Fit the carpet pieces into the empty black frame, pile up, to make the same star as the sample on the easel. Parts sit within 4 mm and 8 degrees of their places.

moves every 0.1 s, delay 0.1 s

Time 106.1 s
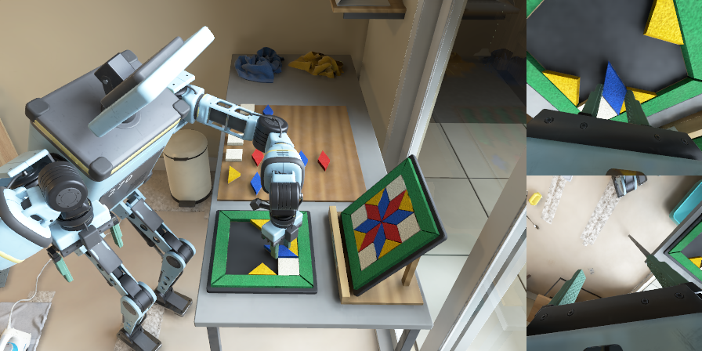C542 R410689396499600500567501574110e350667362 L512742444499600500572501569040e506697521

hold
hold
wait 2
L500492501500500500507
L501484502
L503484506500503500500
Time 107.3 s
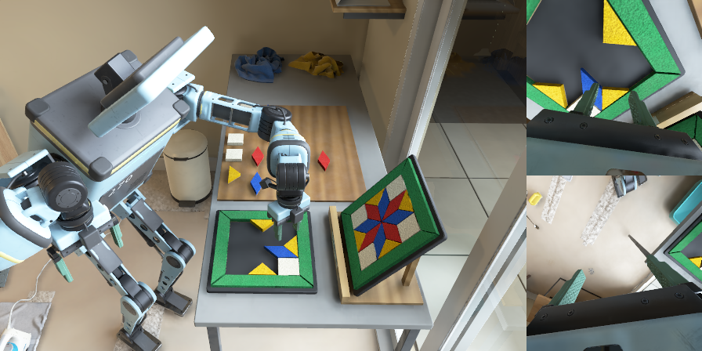C542 R410689396499600500567501574110e350667362 L518736458499600500583501555054e510695531

L520500549500516500500
L520500549500516500500
L520501549501515501500
L520500549501515501500
L521499549500516500500
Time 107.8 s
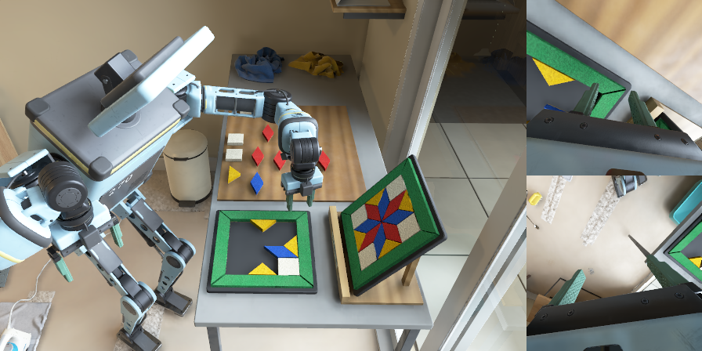C542 R410689396499600500567501574110e350667362 L529736485499600500596501529054e512695556

L521500549500516500500e493494541
L520500549500515500500
L520500548500515500500
L520500548500516500500
L520500549501516500500
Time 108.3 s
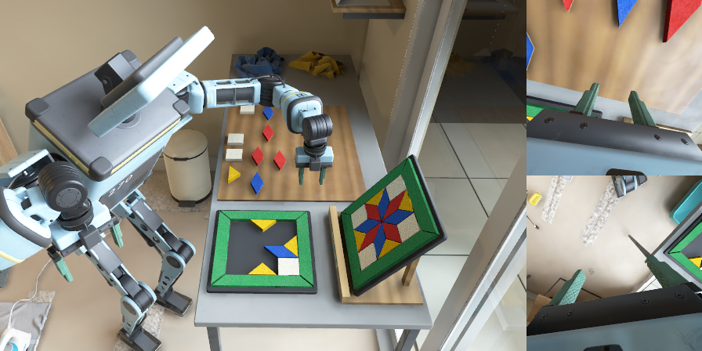C542 R410689396499600500567501574110e350667362 L540736511500600500600500500054e508693578

L521500549500516500500
L521500549500516500500
L520502548500515500500e487493524
L518503544500515499500
L513504533500513499500
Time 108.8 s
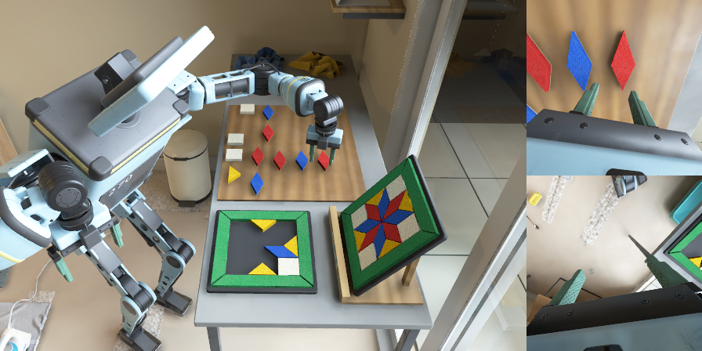C542 R410689396499600500567501574110e350667362 L551737537499600500596500471054e501690593

L508505520501509500500
L505503509501505500500
hold
L500500500
hold
L500501500
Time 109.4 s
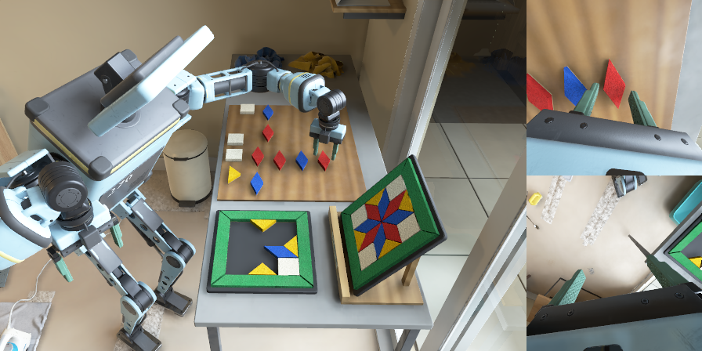C542 R410689396499600500567501574110e350667362 L554738544500600500591500460054e498690597

L500506500
L500510501
L500511501
L500509500
L500505500499500500500
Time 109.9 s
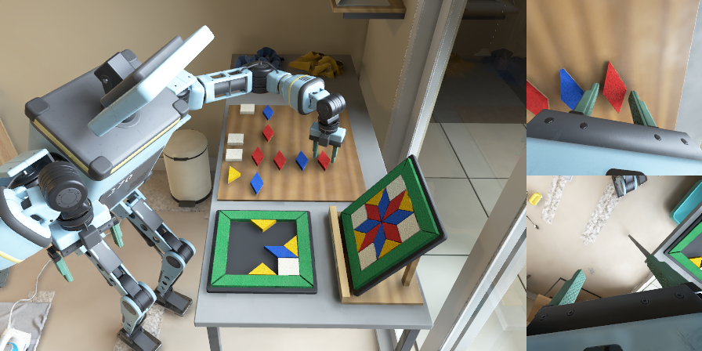C542 R410689396499600500567501574110e350667362 L554742545500600500592500460054e498691597

hold
hold
hold
L500500499500500500494
hold
L500500500500500500494
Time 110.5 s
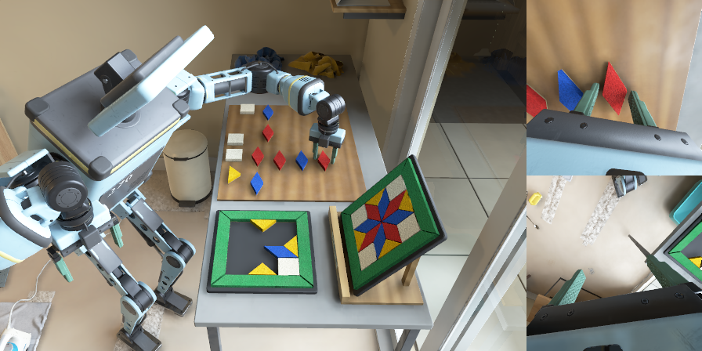C542 R410689396499600500567501574110e350667362 L554743545500600499592500460048e498691598

hold
L500500500500500500494
hold
L500500500500500500494
hold
L500500500500500500494
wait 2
L499491499
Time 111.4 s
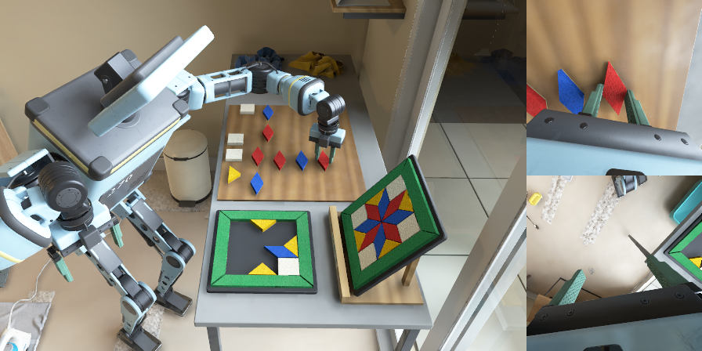C542 R410689396499600500567501574110e350667362 L554743545500600499592500460039e498691598

L499483497
L497482493500499500500
L494488487500498500500
L488494474500497500500
L482497461500495501500
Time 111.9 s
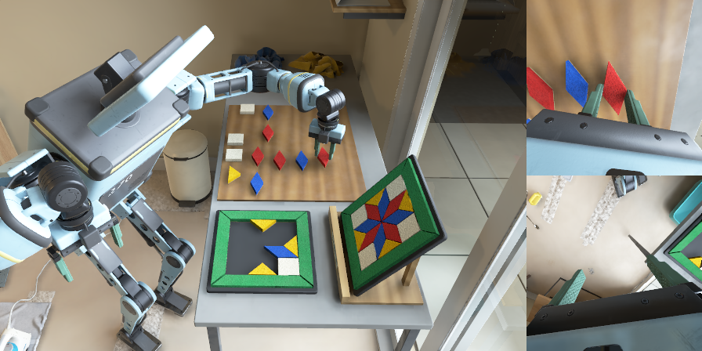C542 R410689396499600500567501574110e350667362 L553736542500600500592500461039e499690597

L479499454500495501500e512500480
L478500453500496500500
L478500453500496500500
L478501453500495500500
L478501452500495501500
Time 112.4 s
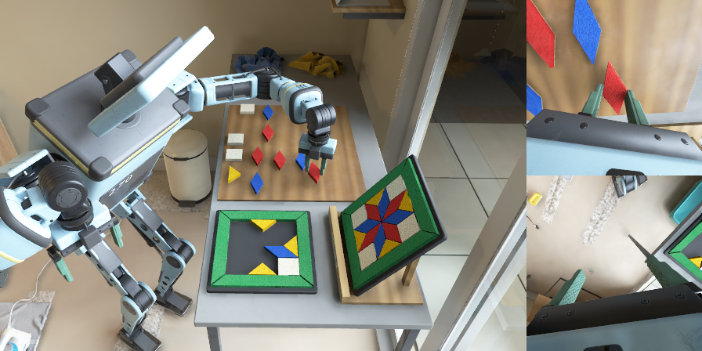C542 R410689396499600500567501574110e350667362 L542735519500600500595500469039e505691586

L478500452500495501500
L478500453500495500500
L478500453500496500500e509501462
L478500453500496500500e507500461
L478500453500495500500e505501459
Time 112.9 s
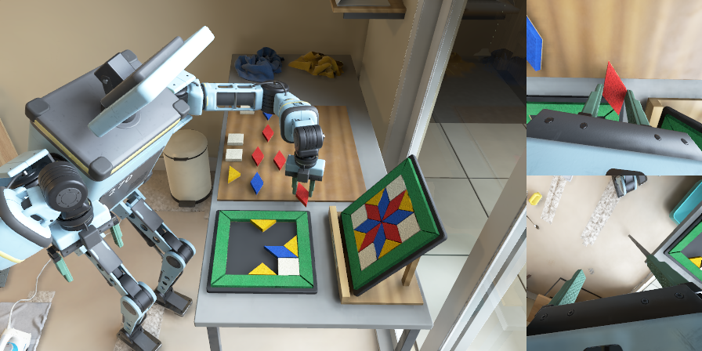C542 R410689396499600500567501574110e350667362 L530736493499600500598501478039e511694567

L478500453500495500500e503501458
L478500453499496500500
L479500453499496500500
L479500453500495500500
L478500453500495499500
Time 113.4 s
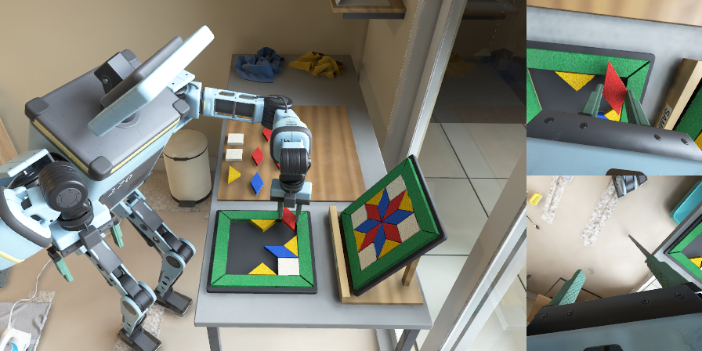C542 R410689396499600500567501574110e350667362 L518736468499600500599501486039e512694544

L478500453499495499500
L479502454499496500500e488497455
L481504457500496500500e486496459
L486506468500496500500
L491507481499497500500
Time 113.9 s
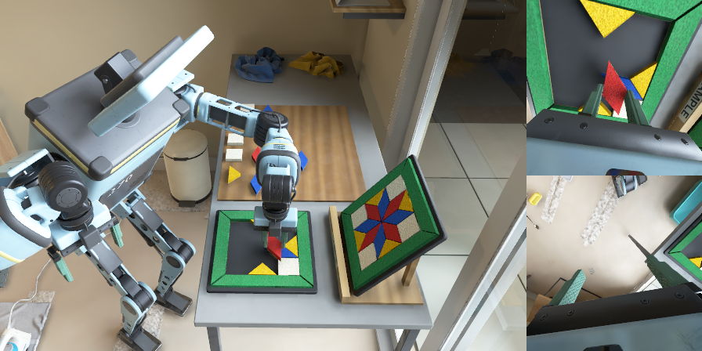C542 R410689396499600500567501574110e350667362 L506737443499600500600501495039e506694519

L496505492
hold
hold
hold
L501502500500500499500
L501504500
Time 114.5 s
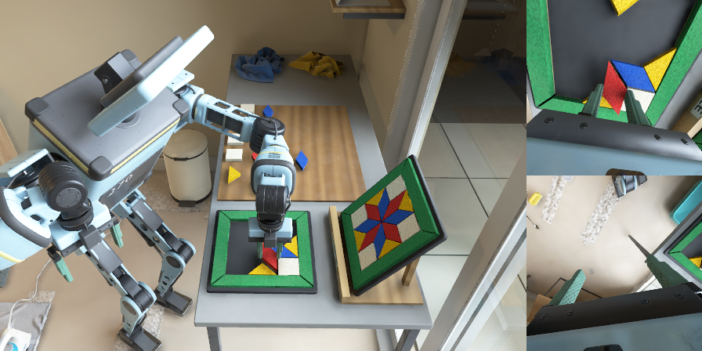C542 R410689396499600500567501574110e350667362 L504739438498600499600502498039e504694515

L501506500
L501506500
L500506500
L500506499
hold
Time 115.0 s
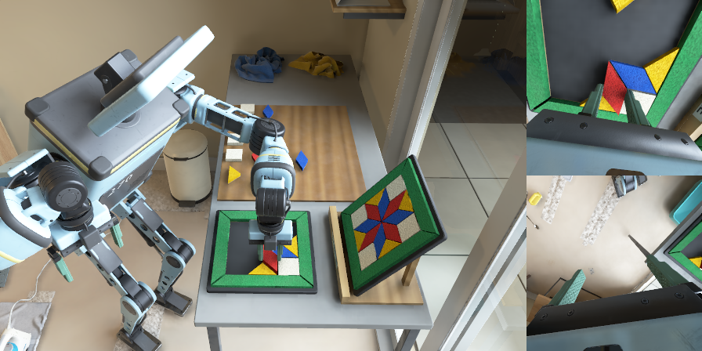C542 R410689396499600500567501574110e350667362 L504741438499600499600501498039e504696515

hold
hold
L500500500500500500510
L500500500500500500508
hold
